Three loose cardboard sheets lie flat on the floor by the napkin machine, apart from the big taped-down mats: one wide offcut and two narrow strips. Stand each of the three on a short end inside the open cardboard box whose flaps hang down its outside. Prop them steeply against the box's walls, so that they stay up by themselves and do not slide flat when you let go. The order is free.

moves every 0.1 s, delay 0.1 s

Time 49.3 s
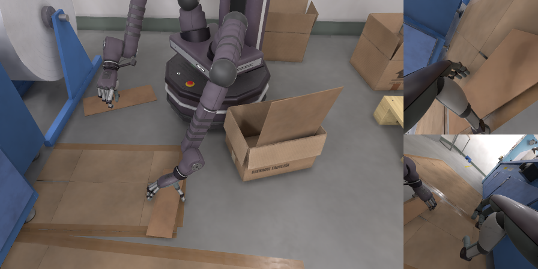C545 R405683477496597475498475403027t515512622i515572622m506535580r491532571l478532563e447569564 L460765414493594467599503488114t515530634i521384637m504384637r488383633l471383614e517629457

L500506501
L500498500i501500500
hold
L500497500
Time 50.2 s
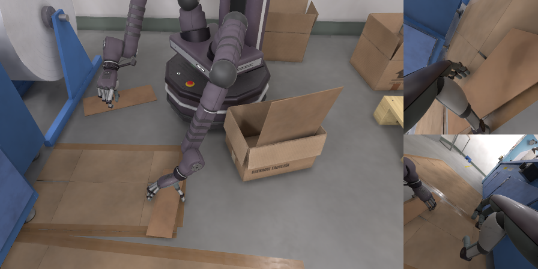C545 R405683477496597475498475403027t515512622i515572622m506535580r491532571l478532563e447569564 L460765414493594467599503488114t515530634i521384637m504384637r488383633l471383614e517630457

L500497500t500490505i500514503m500512502r500513502l501513505
L501498500t500492504m500510501r500512501l500506501
Lt500493502i500513501r500505500l500504500
Lt500494500i500506500m500505500r500505500
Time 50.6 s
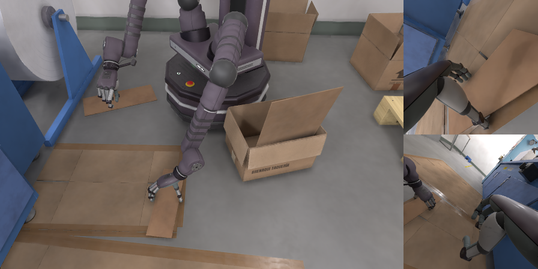C545 R405683477496597475498475403027t515512622i515572622m506535580r491532571l478532563e447569564 L460764414493594467599503488106t515519639i521396640m504399641r488401636l472399621e517629457

Li500506500m500505500r500504500
Lt500499501i500502501m499500500r500504500l500502500
Lt500496502i500505501m500499500
Lt500494502i500506501
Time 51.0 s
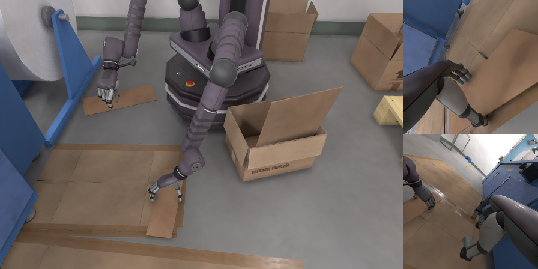C545 R405683477496597475498475403027t515512622i515572622m506535580r491532571l478532563e447569564 L460764414493594467599503488101t515517640i520399640m504403641r488405636l473403621e518629457

Lm500501500
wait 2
L498500503t501494501r499501500
L496500506500498499500
L490500511500495500500
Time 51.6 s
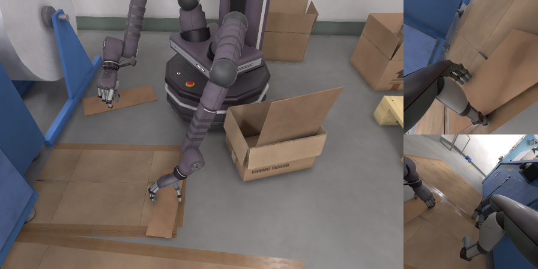C545 R405683477496597475498475403027t515512622i515572622m506535580r491532571l478532563e447569564 L460764414493594467599503489099t515515640i520400640m504403641r488406636l473404621e517629457

L484500517500492500500i501507501m500501500r500501500l500501500
L478500524500489500500
L472500530500486499500t502492502i501506500m500501500
L467501536500483499500
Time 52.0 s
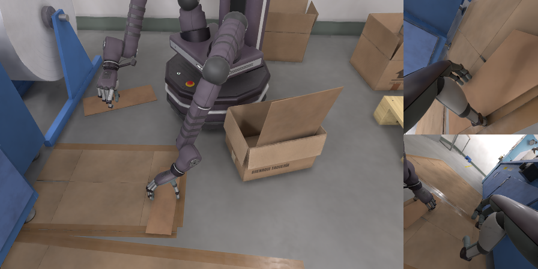C545 R405683477496597475498475403027t515512622i515572622m506535580r491532571l478532563e447569564 L455764419496594466600504498098t514516639i520402641m504404641r487407636l473405621e505626460

L464500539500481499500
L463500541500480499500
L463500541500479499500
L464500540500480499500t502492502m500501500r500501500l500501500
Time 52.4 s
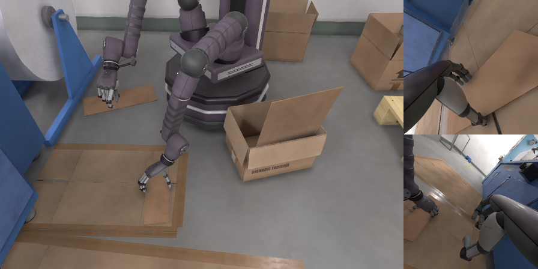C545 R405683477496597475498475403027t515512622i515572622m506535580r491532571l478532563e447569564 L444764431503594467598504519097t513515640i521402640m504404641r487407636l473405621e485624470

L466500537499482499500
L471500532499484499500
L476501527500487499500
L483501519500491499500
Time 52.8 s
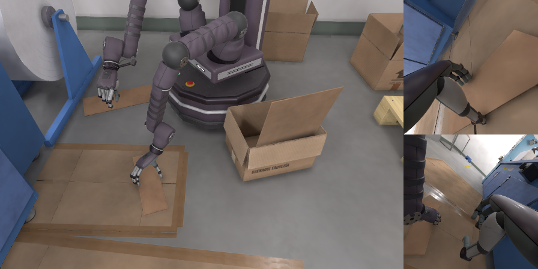C545 R405683477496597475498475403027t515512622i515572622m506535580r491532571l478532563e447569564 L435764441509594467593504537094t513513640i520402640m504405641r487408636l473406621e473624480

L489501514501494499500
L494501508
hold
hold
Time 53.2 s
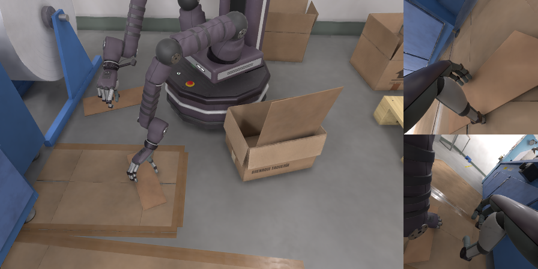C545 R405683477496597475498475403027t515512622i515572622m506535580r491532571l478532563e447569564 L430764446513594469589503545093t512512641i520403640m504405641r487408636l473406621e467624486

hold
L500499500500500500500
hold
hold
hold
L500499500
Li500505501m500501500r500501500l500501500
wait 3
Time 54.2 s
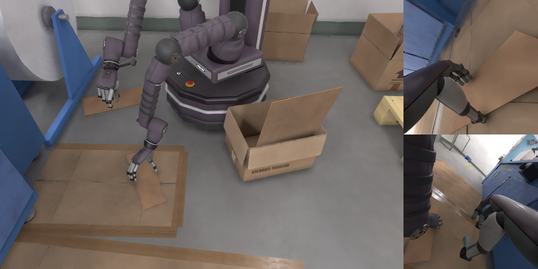C545 R405683477496597475498475403027t515512622i515572622m506535580r491532571l478532563e447569564 L430764446513594469589503545092t513512641i521403641m504406641r487409636l473407621e467624486

Lt501498500i500502500
Lt500501500i500499500
Lt500503500i500497500m500497500r500497500l500497500
Lt500504500i500495500m500495500r500495500l500496500
Lt501510497i500488500m500486500r500484500l500487499
Lt501511496i500483498m500485499r500483499l499484496
Lt501509496i500487497r500487498l499488495
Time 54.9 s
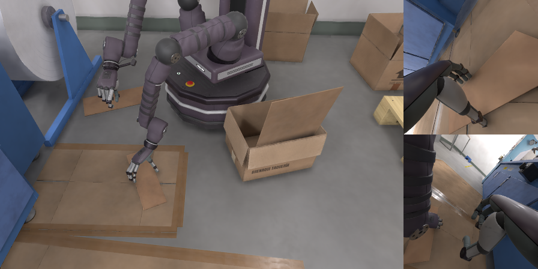C545 R405683477496597475498475403027t515512622i515572622m506535580r491532571l478532563e447569564 L430764446513594469589503545114t514522638i521390640m504392641r487393636l472391619e467624486

Lt501505498i500497499
L500497501i500502500m500499499l500497498
L499495502
L499487503
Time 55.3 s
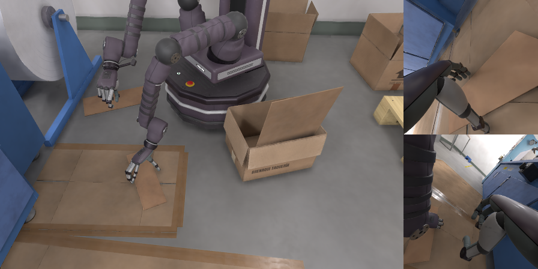C545 R405683477496597475498475403027t515512622i515572622m506535580r491532571l478532563e447569564 L430764446513594469589503545114t515526636i521387639m504388639r487388634l472391619e467624486

L499477502l500497498
L500473500
L501477500l500497498
L501485500l499495497
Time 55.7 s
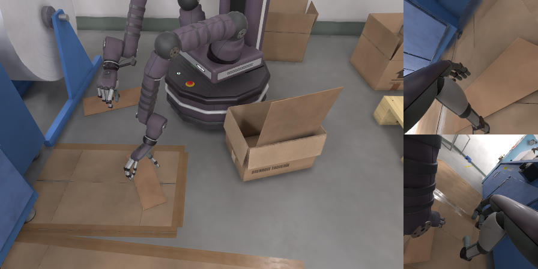C545 R405683477496597475498475403027t515512622i515572622m506535580r491532571l478532563e447569564 L430756447513594469589503545114t515527636i521388639m504388639r487388634l472392620e467616486

hold
hold
Ll500497498
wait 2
Lt501500500l500498499
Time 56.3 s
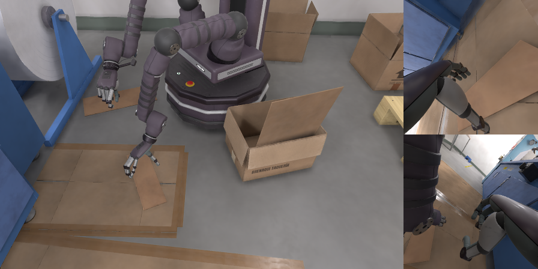C545 R405683477496597475498475403027t515512622i515572622m506535580r491532571l478532563e447569564 L430755447513594469589503545114t515527636i521388639m504388639r487388634l472392620e467615486

Lt518488504i501491497m500495500r500499500l500498499
Lt556454500i503475489m500479499r500492499l499494497
Lt569416479i504468484m500460491r498476494l496490494
Lt542393455i505468478m500457483r496467488l491480485
Lt490403449i503484488m500471484r496469485l489479482
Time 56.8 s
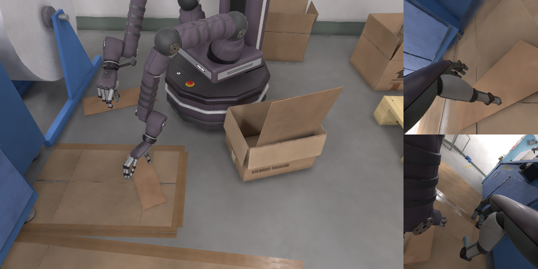C545 R405683477496597475498475403027t515512622i515572622m506535580r491532571l478532563e447569564 L430755447513594469589503545102t574480634i524362628m504362637r487376633l471387617e467615486

Lt471442468i502490490m500486489r497477483l491481481
Lt478478489i501495495l495491490
Lt492498503i501502502m500513510r499498498
Lt494509512i502518516m501575527r501532522l500511508
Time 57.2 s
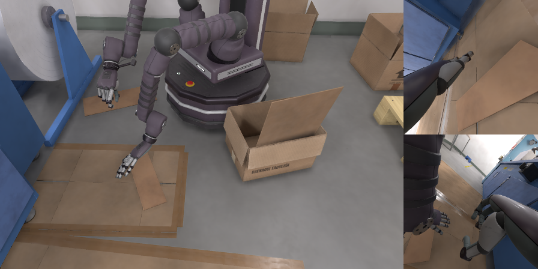C545 R405683477496597475498475403027t515512622i515572622m506535580r491532571l478532563e447569564 L430755447513594469589503545031t566384583i527342612m504332619r482340613l460367601e467615486

Lt487517518i503526521m501626491r506600519l507561518
Lt478522516i502527518m501608436r509624466l516598487
Lt477515507i501517510m499550426r507582424l516580447
Lt486507501i500511506r503524437l510533441
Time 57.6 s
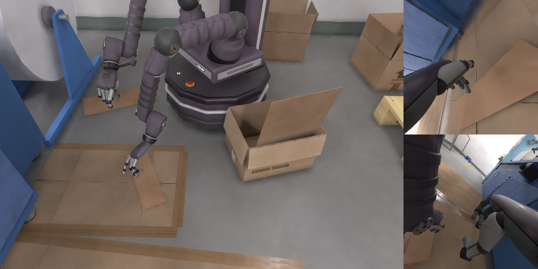C545 R405683477496597475498475403027t515512622i515572622m506535580r491532571l478532563e447569564 L430755447513594469589503545000t549401603i530369634m505463609r489447625l468438616e467615486

Lt495504501i499508504m501499489l503502469
Lt500504502m501499496r500499494
R501500501 L501498499l501499498
R502505501498500502500 L505498495500501501500t499503501m500500499
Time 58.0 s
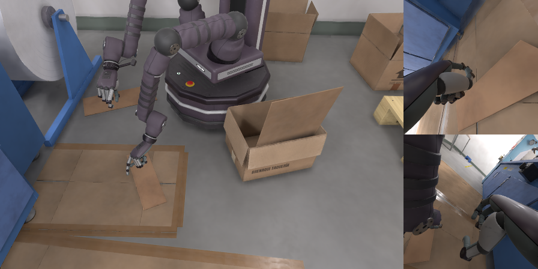C545 R405683477496597475498475403027t515512622i515572622m506535580r491532571l478532563e447569564 L430755447513594469589503545000t536409605i529382640m506469568r491471562l478470557e467615486

R504514502496500504500 L512496489501502504500t499501500
R508530504493499506500 L524494479502505508500
R510545506490498508500 L534492469504507511500
R511554508490497509500e512543466 L540492463505508513500
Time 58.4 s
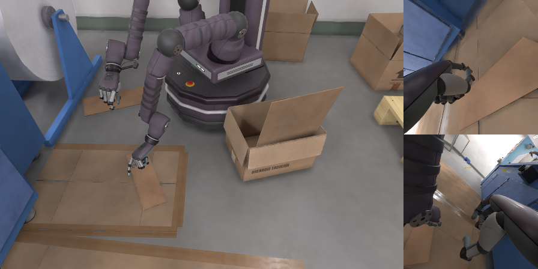C545 R406689478493595470500470405027t515512622i515572622m506535580r491532571l478532563e450574558 L435754443507595470590507542000t535412606i529383640m506469567r491471561l479470557e476613477

R510558508492496508500e506548468 L542492461505508514500
R510558507495495505500e498549474 L543492460505508514500
R509558506497493502500e490550480 L543493459506509513500
R508558505500492499500 L543494458506509513500
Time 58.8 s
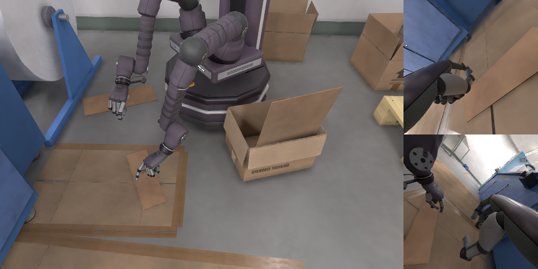C545 R409708479487591462507462408027t515512622i515572622m506535580r491532571l478532563e451590549 L447751430491596475592518535000t535411606i529383640m506469567r491471561l479470557e502614462

R508558505502491497500 L542495457506509512500
R507557504505490495500 L542496456507508510500
R506556504506490493500e479548498 L541497457507508509500
R505551503508490493500 L539499459507508506500
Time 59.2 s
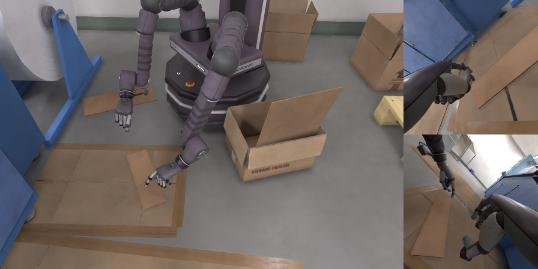C545 R412725481492593463514464408027t515512622i515572622m506535580r491532571l478532563e446602546 L458750418478596483592526528000t535411606i529383640m506469567r491471561l479470557e522618456

R504544503508491493500 L534501465506507505500
R502532502507492494500 L526502474505505503500
R501521502504495495500 L517502484504503501500
R501511501502497497500 L509501492
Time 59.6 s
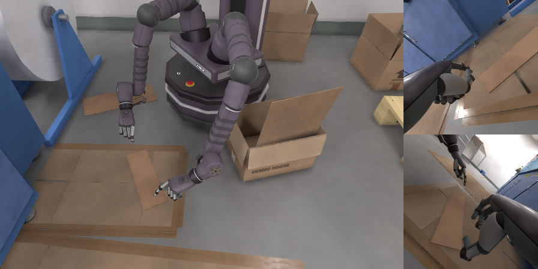C545 R414742482505596472523472407027t515512622i515572622m506535580r491532571l478532563e439617547 L470750406471595493593530522000t535411606i529383640m506469567r491471561l479470557e536627455

L504499496501501500500
hold
hold
hold
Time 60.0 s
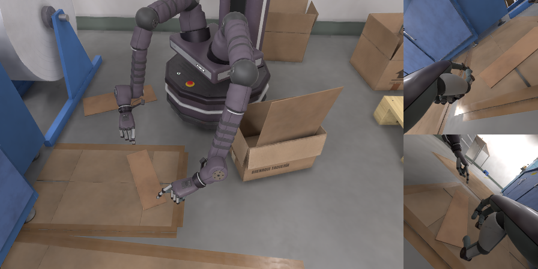C545 R415744482507596473524472407027t515512622i515572622m506535580r491532571l478532563e438619547 L472751404471596495593530522000t535411606i529383640m506469567r491471561l479470557e536628455

R500504500 L499504500
R500511499500501500500 L499510500
R500526498500502500500 L497523499
R500537497500503500500e501538500 L496532498
